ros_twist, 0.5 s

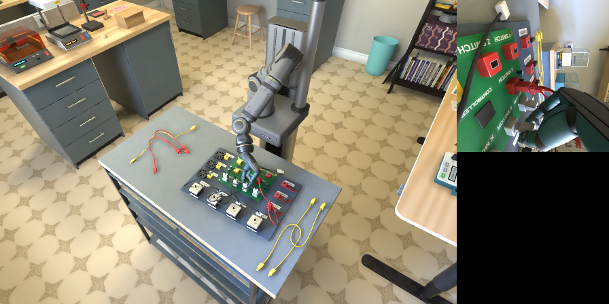R 501 233 907, 65 0 -76, 4 100 4, 5, tips 10 27 105, 13 51 107, 6 38 52. Base. Camera 1007 602 1758, -51 -45 -73, -62 78 -5

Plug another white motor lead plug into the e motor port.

twist: {linear: {x: -0.001, y: 0.001, z: -0.001}, angular: {x: 0.00, y: 0.00, z: 0.00}}
gripper: {position: 0.000}
thumb: {thumb_x: 0.000, thumb_y: 0.000, thumb_z: 0.000}
index: {index_x: 0.000, index_y: 0.000, index_z: 0.000}
middle: {middle_x: 0.000, middle_y: 0.000, middle_z: 0.000}
cmd_vel: {linear: {x: 0.000, y: 0.000}, angular: {z: 0.000}}
